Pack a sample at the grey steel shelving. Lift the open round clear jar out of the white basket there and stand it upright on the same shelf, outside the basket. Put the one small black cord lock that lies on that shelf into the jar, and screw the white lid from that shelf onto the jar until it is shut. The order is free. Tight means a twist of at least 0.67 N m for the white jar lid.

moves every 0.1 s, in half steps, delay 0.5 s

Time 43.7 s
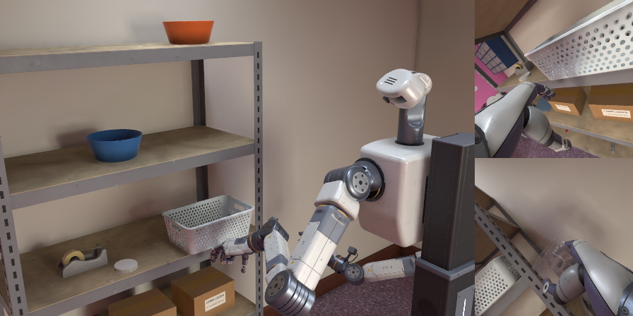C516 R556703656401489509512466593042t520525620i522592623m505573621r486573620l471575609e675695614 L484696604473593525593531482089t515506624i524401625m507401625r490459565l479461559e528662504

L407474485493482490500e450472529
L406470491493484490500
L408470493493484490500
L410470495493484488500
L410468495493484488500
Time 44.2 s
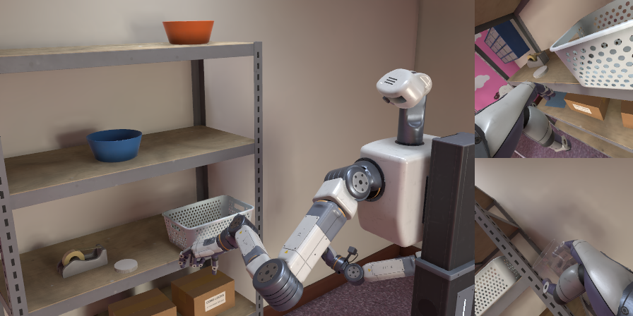C516 R556703656401489509512466593042t520525620i522592623m505573621r486573620l471575609e675695614 L458692594478596516597523497089t515506624i524401625m507401625r490459565l479461559e519654504

L408466495493486488500
L408468495493486488500
L408468495493484490500
L410472497493484490500
L414480503495486490500
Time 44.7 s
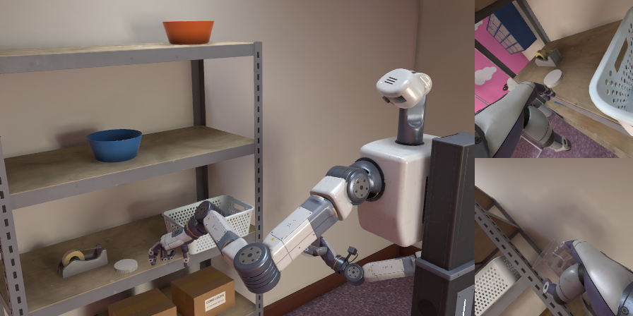C516 R556703656401489509512466593042t520525620i522592623m505573621r486573620l471575609e675694614 L437685592486599508599514508089t515506624i524401625m507401625r490459565l479461559e507648516

L419490510494488492500
L441508517496492496500
L463518520
L479520517
L487516513
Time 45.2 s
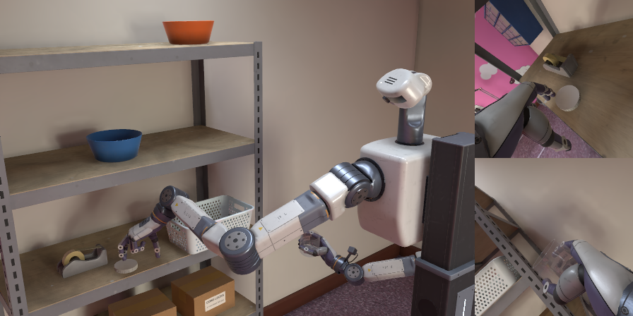C516 R556703656401489509512466593042t520525620i522592623m505573621r486573620l471575609e675694613 L415678591496600501598504520089t515506624i524401625m507401625r490459565l479461559e498645535

L494510508
L500504504500500500500
L500500500
hold
hold
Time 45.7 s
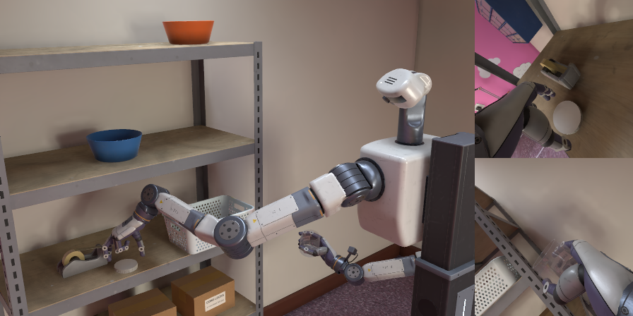C516 R556703656401489509512466593042t520525620i522592623m505573621r486573620l471575609e675694614 L405681595498600499597502523089t515506624i524401625m507401625r490459566l479461559e495645549

L500508500
L500516500
L498526500
L498528500
L498526500
L500520500
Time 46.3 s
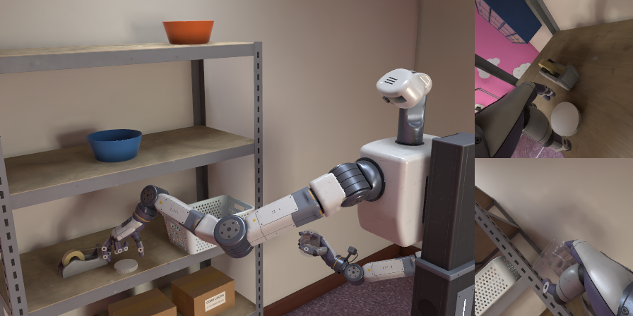C516 R556703656401489509512466593042t520525620i522592623m505573621r486573620l471575609e675694614 L405682595498600499597502523089t515506624i524401625m507401625r490459566l479461559e495645549

L500514500
L500510500
L500506500
hold
hold
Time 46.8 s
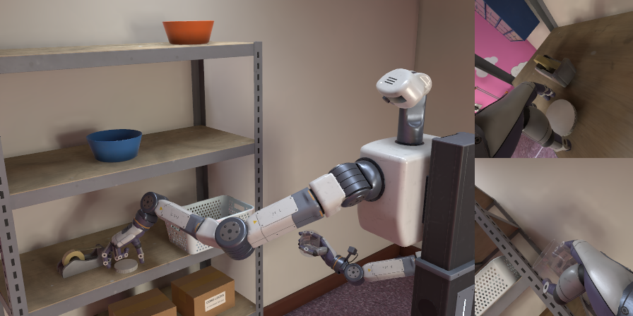C516 R556703656401489509512466593042t520525620i522592623m505573621r486573620l471575609e675694614 L405688595498600499597502523089t515506624i524401625m507401625r490459566l479461559e496647550

hold
Lt500495500i500505500m500505500
hold
Lt500495500i500505500m500505500
Lt500495500i500504500m500505500
Lt500495500i500505500m500505500
Lt500495500i500505500m500505500
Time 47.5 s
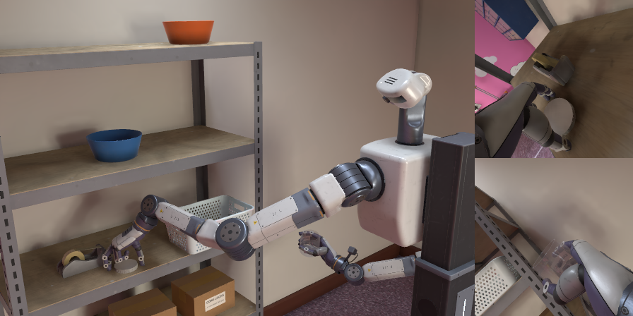C516 R556703656401489509512466593042t520525620i522592623m505573621r486573620l471575609e675694614 L405689595498600499597502523089t515505624i524401625m507401625r490459566l479461559e496647550

Lt500495500i500505500m500505500
Lt500499500i500505500m500505500
Lt500497500i500501500m500501500
Lt500487500i500504500m500504500r500500499l500500499
Lt501478499i499508500m499507499r500500497l501500497
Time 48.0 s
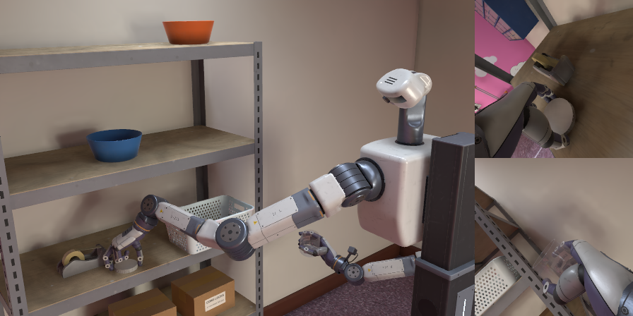C516 R556703656401489509512466593042t520525620i522592623m505573621r486573620l471575609e675694614 L405689595498600499597502523072t515497624i524410625m507410625r490459566l479461559e496647550

Lt501476499i499510500m499510499
Lt501477498i499513500m500512498r500500497l501499497
Lm500513498r500500497l501500497
hold
Lr499500497l500500498
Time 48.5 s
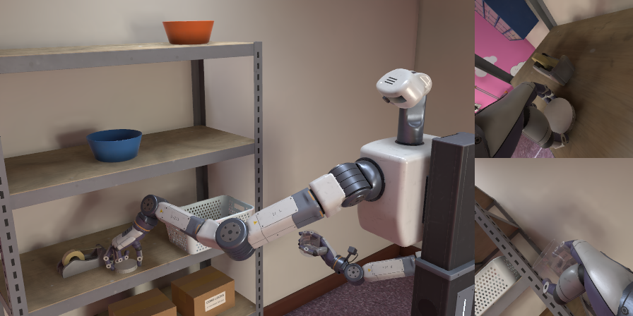C516 R556703656401489509512466593042t520525620i522592623m505573621r486573620l471575609e675694614 L405689595498600499597502523067t515494624i524412625m506412625r490459564l479461558e496647550

hold
L500498500m500511499r500499497l500499498
L504486496
R500500500502500500500 L510474493
R500502500504500500500 L535466488502504502500r499499498l500499499
R500502500506500500500 L563466489504508502500
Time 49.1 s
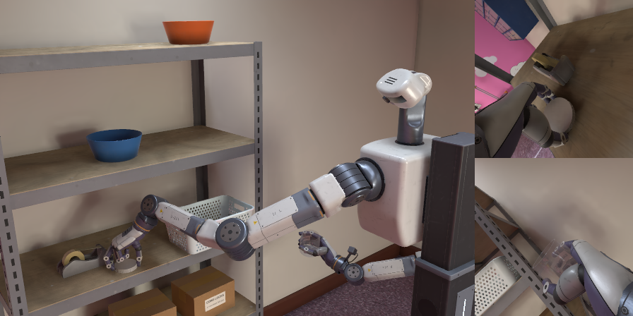C516 R556703656401489509512466593042t520525620i522592623m505573621r486573620l471575609e675694614 L405689595498600499597502523066t515494624i524412625m506413625r490460559l479461553e496647550

R498502500506500498500 L593478491506512502500e522500393
R498500500506500498500e499500516 L610494494508514502500
R498500502506500500500e499500522 L620506497508518502500
R500502502506500500500e499498524 L620506499508518502500
R500502502506500500500e499500514 L618506499508518502500
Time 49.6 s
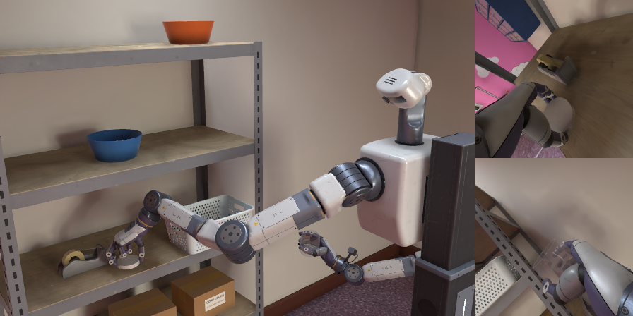C516 R556704656401489509512464592042t520525620i522592623m505573621r486573620l471575609e674694614 L411683594497600501598503521066t515493624i524412625m506413625r490458556l479459551e497647541

Re500500508 L618506498510516503500e542500428
R498502500502500498500 L620508499510516503500
R498502500502500498500 L618508502508516502500
L616508510508516504500
L613510524508516504500e537526476
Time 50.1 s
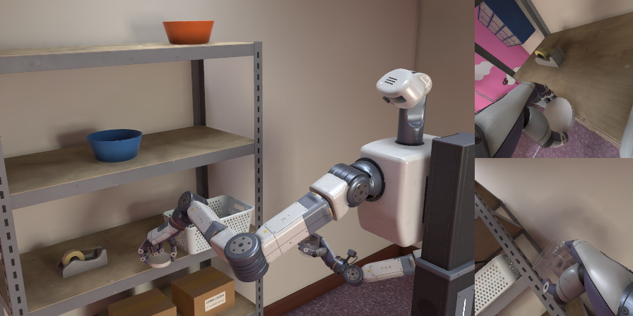C516 R556704657401489508512458590042t520525620i522592623m505573621r486573620l471575609e674694619 L442683593494599508600506506066t515493624i524412625m506413625r490458556l479459551e505644516

L608510538508516502500e522522493
L603508550508516502500e507522510
R500500500 L595508561508514502500
L590508571506512502500
L586508575506512502500
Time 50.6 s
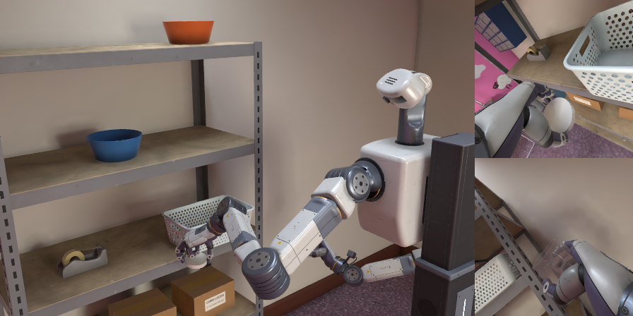C516 R555704657401489508512457590042t520525620i522592623m505573621r486573620l471575609e674694619 L471685596491598517599510493066t515493624i524412625m506413625r490458556l479459551e516650505

L586508577506512502500
L586508577506514502500
L586508577508514502500
L586508577508512502500e526558578
L586508577506512502500e530554580
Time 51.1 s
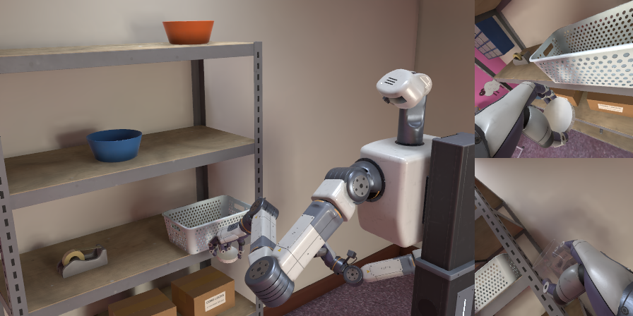C516 R555704657401489508512457590042t520525620i522592623m505573621r486573620l471575609e674695619 L492687611491597523598513484066t515493624i524412626m506413625r490458556l478459551e517660513

L588508577506512502500e534550582
L588508573506514502500e538546578
L590502567506514502500t502477498i498513499r500499500l500499500e540540576
L593494559506514500500e540532572
L598484545504512498500e542528568
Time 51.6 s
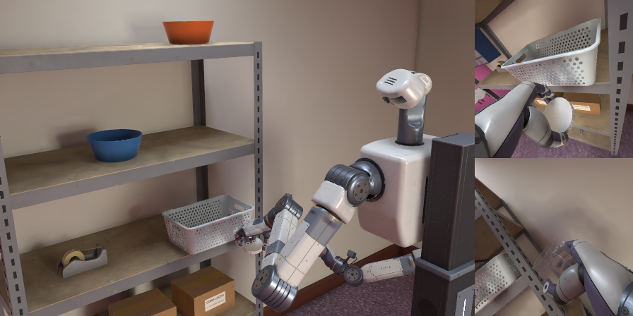C516 R555704656401489508512457590042t520525620i522592623m505573621r486573620l471575609e674694619 L514688630491595529595517474066t515493624i524412625m506413625r490458556l478459551e523675533

L598476531502512498500e543522564
L597466513500512498500e543520558
L596464503500512496500
L588478501500512496500e566522536
L576498506498510496500e569522522
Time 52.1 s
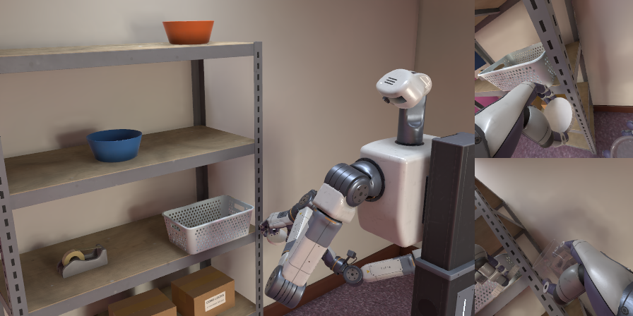C516 R555704657401489508512457590042t520525620i522592623m505573621r486573620l471575609e674694619 L540687647494594534591520464066t515494624i523412625m506413625r490457556l478458551e533685552

L549520511
L523532513
L505530510
L502524508
L500512504
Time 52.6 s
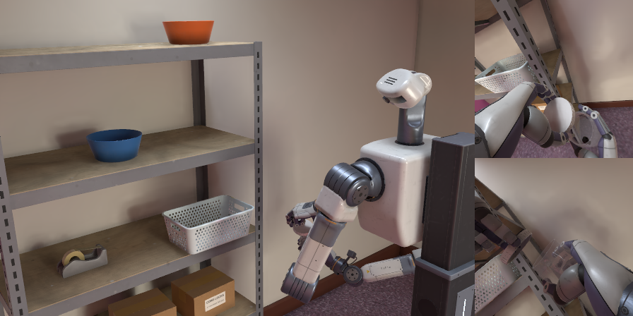C516 R555704656401489508512457590042t520525620i522592623m505573621r486573620l471575609e674694619 L562682649499594534588517455066t515494624i523412625m506413625r490457556l478458551e547690563

hold
hold
L500500500
hold
L500502502
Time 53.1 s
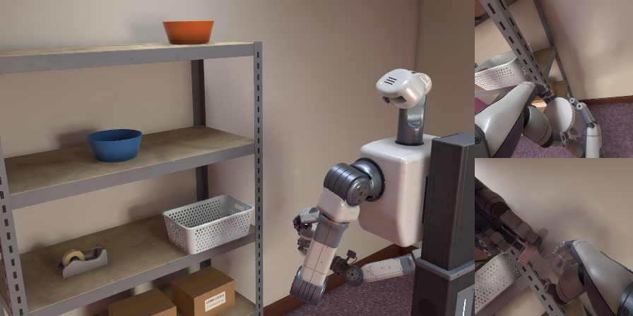C516 R555704657401489508512457590042t520525620i522592623m505573621r486573620l471575609e674694619 L563688651499594534588517455066t515494624i523412625m506413625r490457556l478458551e550691562

L500506504
L502510506
L502512506
L502510504
L500510504t500477498m501511498
L500508504
L500508502
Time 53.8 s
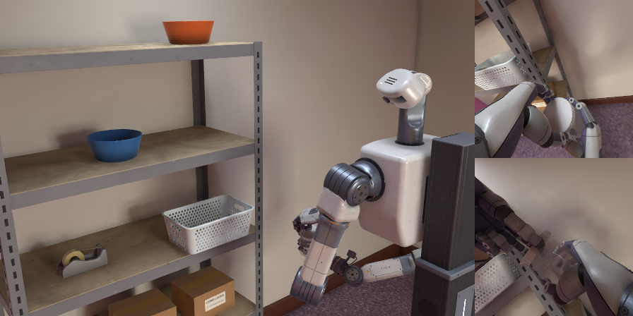C516 R555704657401489508512457590042t520525620i522592623m505573621r486573620l471575609e674694619 L563689652500594534588517455066t515494624i523412625m506413625r490457556l478458551e550691561

L500506502
L500508502
L500506502500504502500
L500506500500508504500
L498504500500514504500
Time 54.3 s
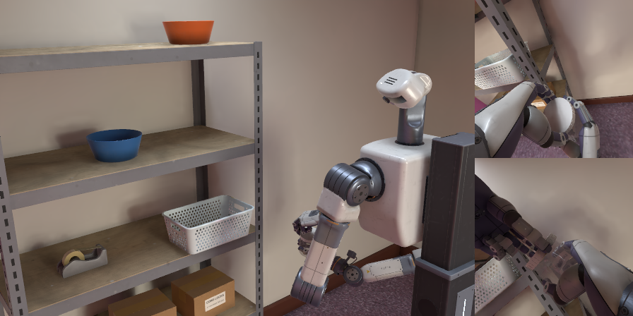C516 R555704657401489508512457590042t520525620i522592624m505573621r486573620l471575609e674694619 L563691652500594534588517455065t515494624i523413625m507413625r490457556l478458551e550692561

L498504500500518506500
L498504500500520508500e467490488
L500504502500520508500
L500504502500516506500
L500504500502512506500
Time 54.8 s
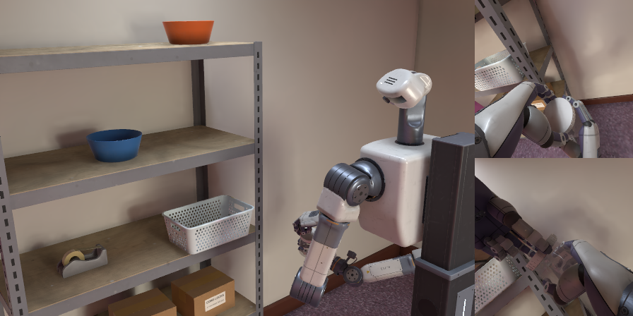C516 R555705657401489508512457590042t519525620i522592624m505573621r486573620l471575609e674694620 L563692653500594534585518451065t515494624i523413625m506413625r490457556l478458551e548691560

L500504500502510504500
L500504500500508504500t497476498i500512500
L498504502500508504500
L500504502500508504500
R500500500500500500500 L500500500500500500500
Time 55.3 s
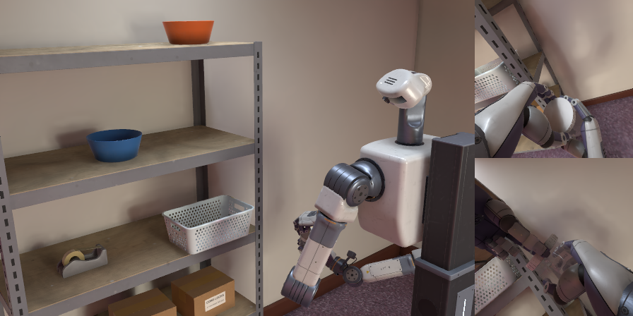C516 R555704657401488508512457590042t519525620i522592623m505573621r486573620l471575609e674695619 L563692652500594534577522440066t517494624i523413625m506414625r490457556l478458551e542689557

Lt494476498
hold
hold
hold
L500498498502502500500
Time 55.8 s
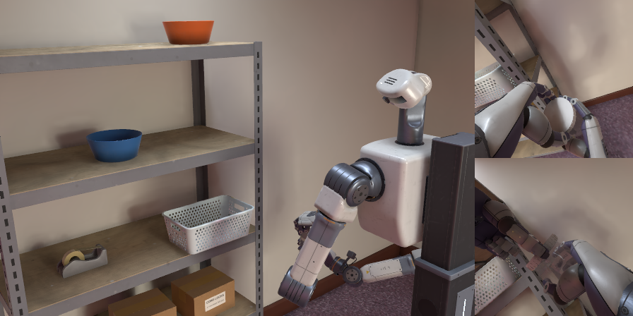C516 R555704657401488508513457589042t519525620i522592623m505573621r486573620l471575609e673695619 L563692652500594534574522437066t518494625i523413625m506414625r490457556l478458551e541689557

L500496498504500498500
L500498498502492494500
L500498500500482492500
L500498500500474492500
L500498500500472492500
L500500500500476492500t502477498
L500502500500480492500
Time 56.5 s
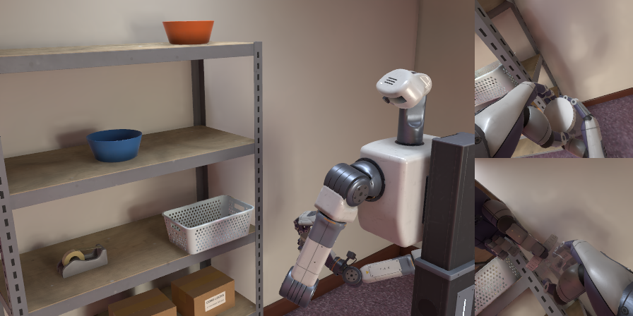C516 R555704657401488509513457589042t519525620i522592624m505572621r486573620l471575609e673695619 L563691652501594535576522438066t516494624i523413625m506414625r490457556l478458551e542689556

L500504500t505477498
L500504502
L500506502
L500506502
hold
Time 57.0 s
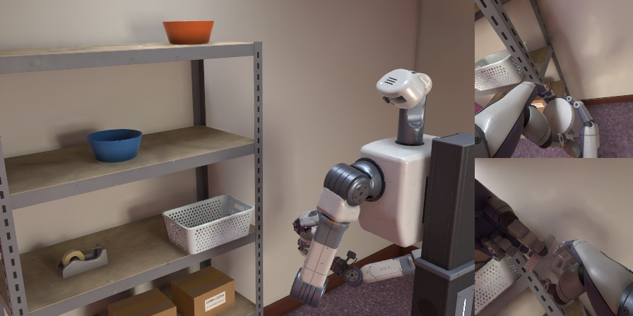C516 R555704657401488508513457589042t520525620i522592623m505572621r486572620l471575609e673695619 L563691652501594535588516455065t510494624i524413625m507413625r490457556l478458551e551692560

L500504502t504477498
Le496498506
hold
Lt505476498m499511499
L500500500498498502500
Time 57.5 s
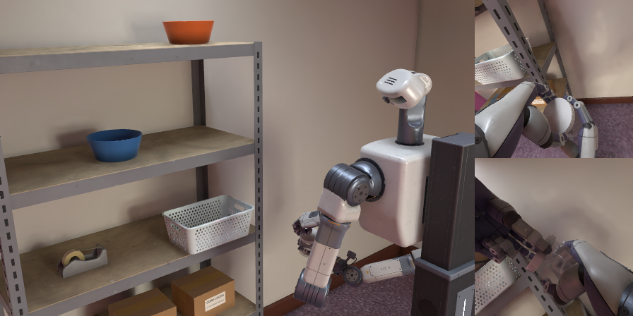C516 R555705657401488508512457590042t520525620i522592623m505572621r486572620l471575609e673695620 L563692652502593535590514458065t512494624i524413625m507413625r490457556l478458551e552692560

L500494498494498504500
L500492500494496502500
L500494500496492500500
L500498500500490498500
L502500500500488496500
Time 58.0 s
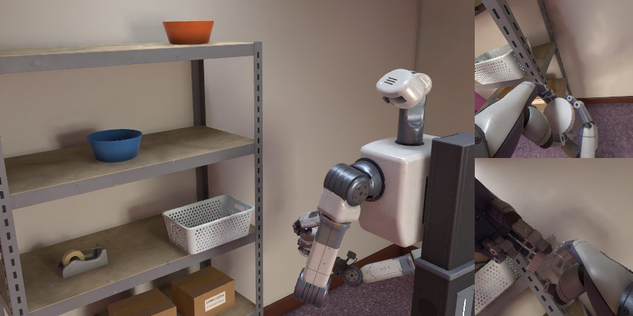C516 R555704657401488508512457590042t520525620i522592623m505572621r486572620l471575609e673695620 L563692652501594535590514458065t514494624i524413625m506413625r490457556l478458551e552692561

L500500500500488496500
L500500500500488496500
L500500500500492498500
hold
L500500500500498500500
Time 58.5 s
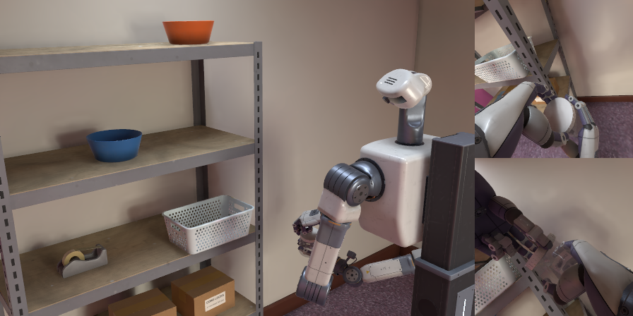C516 R555704657401488508512457589042t520525620i522592623m505572621r486572620l471575609e673695619 L563691652500595532593512465065t516494624i523413625m506414625r490457556l478458551e555692564

L500500500e494498504
Lt501476498
hold
hold
L502500500
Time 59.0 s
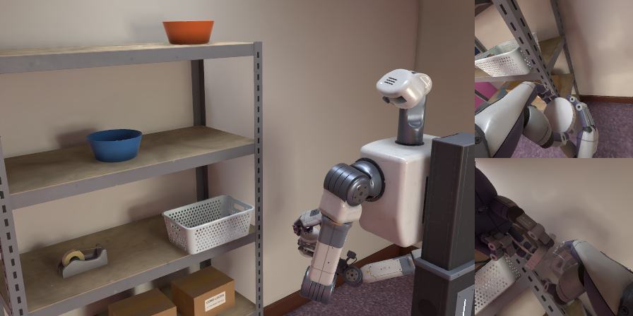C516 R555704657401488508512457589042t520525620i522592623m505572621r486572620l471575609e673695619 L563691652499595532595511470065t516494624i523413625m506414625r490457556l478458551e557693565

L502502500
L502506502
L502510502
L502510502
L500510504500502500500
L500508502500506502500
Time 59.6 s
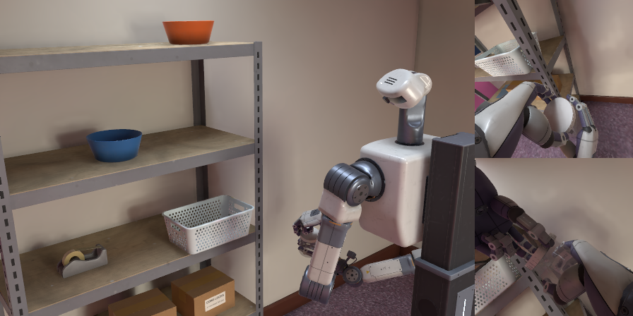C516 R555704657401488508513457589042t520525620i522592623m505572621r486572620l471575609e673695619 L564691652499595532595511470065t516494624i523413625m506413625r490457556l478458551e556693565

L500506502500510504500t500476498m501510499
L500506500500516506500
L500506500500518506500
L500506500500520508500
L500506500500520508500
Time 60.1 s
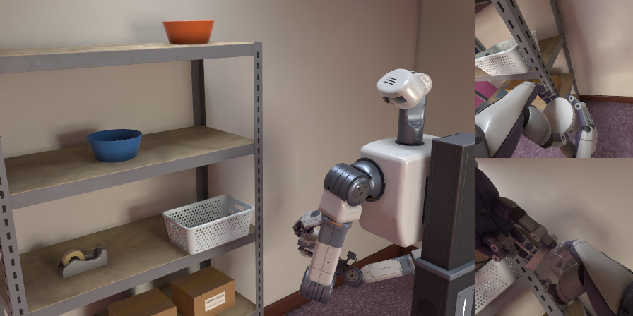C516 R556705657401488508513457589042t519525620i522592623m505572621r486573620l471575609e673695620 L564693653500595532594511468065t516494624i523413625m506414625r490457556l478458551e556693565

L500506502500516506500
L500506502500512504500
L500506502500508502500
L500506500500508502500
L500506500500508504500
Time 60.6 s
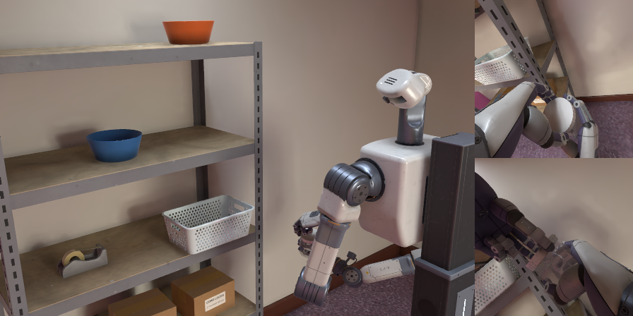C516 R556705657401487508513457589042t519525620i522592623m505572621r486573620l471575609e673695620 L564693653500595532588515456066t516494624i523413625m506413625r490457556l478458551e551692562

L500504500500508504500
L500504500500512504500
L502504500500516504500
L502504500500520506500e469490488
L502504500500522506500
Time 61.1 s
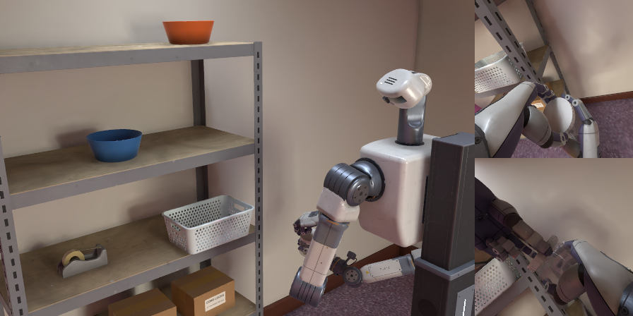C516 R555705657401488508513457590041t519525620i522592623m504572621r486572620l471575609e673695620 L564693653500595532584517449065t514494624i524413625m507413625r490457556l478458551e548691560

L502504500498522506500
L502504500498520504500
hold
L502504498500506500500
hold
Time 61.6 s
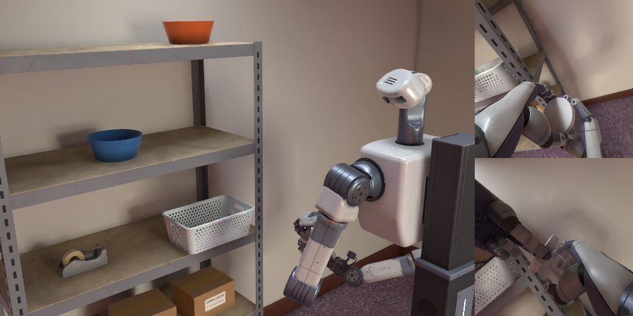C516 R556704657401488508513457590041t519526620i522592623m504572621r486571620l471575609e673695619 L564693653499594533575522438065t514494624i524413625m507413625r490457556l478458551e543689558

hold
L502504500498510502500
L502504500498522506500
L500504500497534512500
L500504500499544514500e435466480
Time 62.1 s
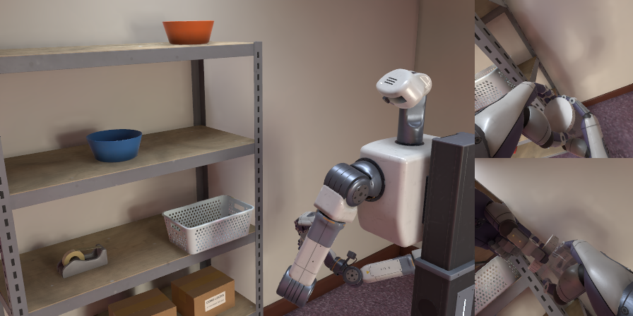C516 R556704657401488508513457590041t519525620i522592623m504571621r486571620l471575609e673695619 L564693653500594533570524433065t515494624i524413625m507413625r490457556l478458551e539688556

L500504500499558518500
L500504500499568522500
L500504498497574524500
L500504498497574522500
L500504500497574522500e414414497
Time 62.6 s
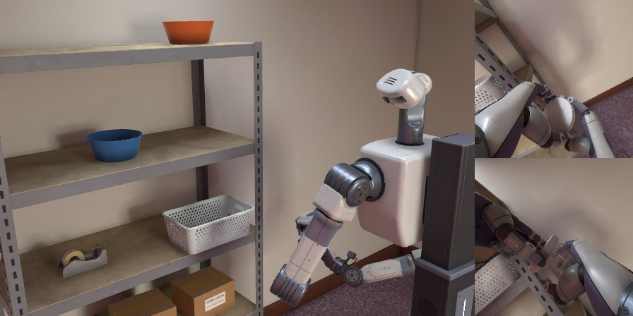C516 R556704657401488508513457590041t520526620i522592623m504571621r486571620l471575609e673695619 L564693653499594533554528421065t514494624i524413625m507413625r490457556l478458551e532684553

L502506498499574524500t502477498m500511498
L500506498499574524500
L500506498497574524500
L500504498497574524500
L500506498497572524500
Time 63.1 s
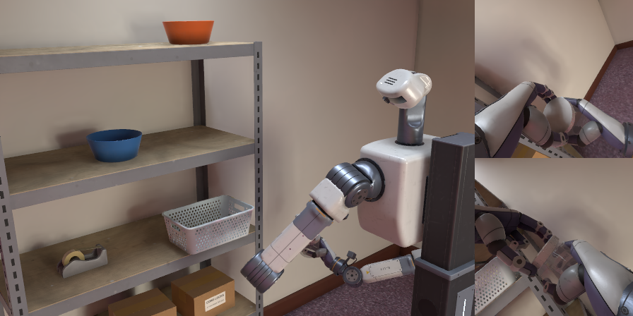C516 R556704657401488508513458590041t520526620i522592623m504571621r486571620l471575609e673695619 L564693653500594533494533406066t514494624i524413625m507413625r490457556l478458551e510667550

L498506498497572524500
L498504500497574524500
L496504500497572524500
L498504500497572526500
L498506498497572526500
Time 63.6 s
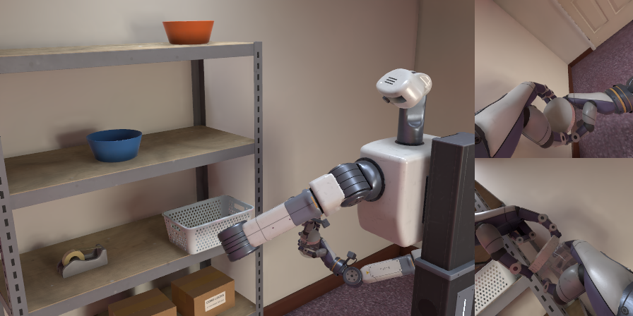C516 R555704657401487508513458590041t520525620i522592623m505571621r486571620l471575609e673694619 L564693653500594533434525429066t515494624i523412625m506413625r490457556l478458551e496646557

L500504498499574526500
L498504500499574526500
L498504500499574526500
L498504500498572528500e520482571
L498504500498574528500
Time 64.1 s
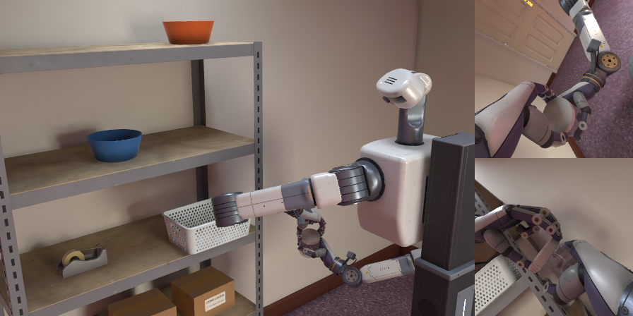C516 R555704657401487508513457589041t520525620i522592623m505571621r486571620l471575609e673694619 L564693653501595532401506487066t515493624i523412625m506413625r490457556l478458551e492631572

L498504500498574528500
L498504500499572526500
L498504500501572526500e530476566
L498504500501572526500
L498504502501562524500
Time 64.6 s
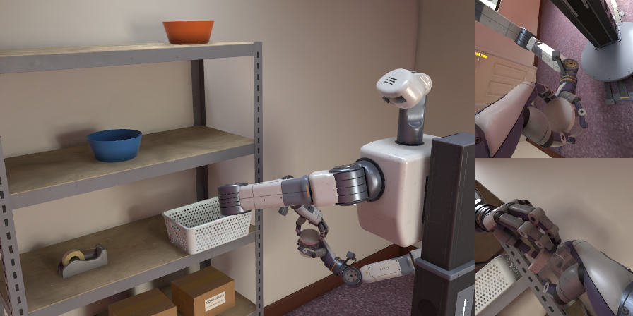C516 R555704657401487508513457589041t519525620i522592623m505571621r486571620l471575609e673695620 L564693653501595531413485547066t515493624i523412625m506413625r490457556l478458551e496628587

L498504502501550520500
L498504500501540516500
L498504500501532512500
L498504502500520508500
hold
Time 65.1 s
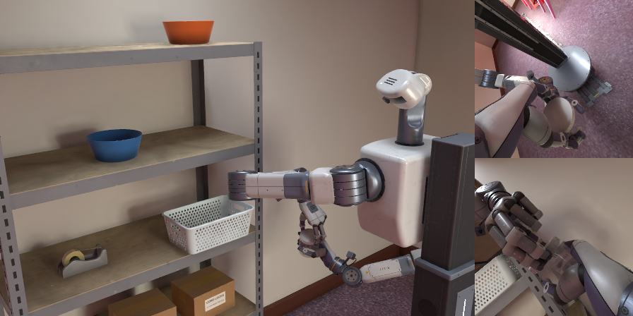C516 R555704657401487508513457589041t519525620i522592623m505571621r486571620l471575609e673695620 L564693653501595531457472586066t515493624i523412625m506413625r490457556l478458551e503624602

hold
L498502500502508504500
L498502500502518506500
L500504502502524508500e511484517
L498504502501526510500
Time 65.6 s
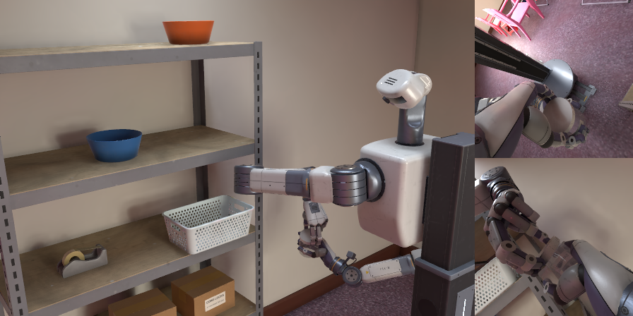C516 R555704657401488508513457589041t519525620i522592623m505571621r486571620l471575609e673695620 L564693653500595531475470592065t515493624i523412625m506413625r490457556l478458551e507622607

L498504502501526510500
L498504500501524510500
L498502502502524508500
L498502502502524508500
L500504502502526508500
